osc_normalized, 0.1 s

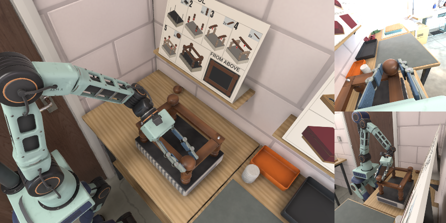R 405 -277 225, 4 -88 -47, -100 -5 0, 50. Base. Camera 130 -486 924, 42 46 -79, 73 -68 -1

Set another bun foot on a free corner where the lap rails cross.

[0.000, 0.001, -0.012, 0.000, 0.000, 0.000, 0.41, 0.000, 0.000, 0.000]
